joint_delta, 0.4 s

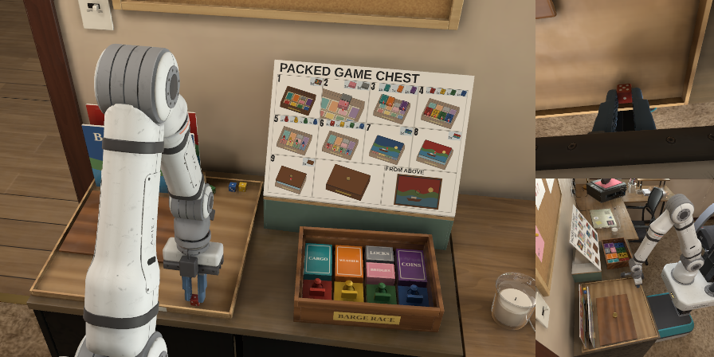R joints 2 26 135 -1 30 0, 378 -12 31, -20 0 -98, -2 -100 0, 17. Torso joints 438. Base. Camera -395 -282 1007, 76 12 -64, 15 -99 0

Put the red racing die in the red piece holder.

R504425473499602493483 B500500500
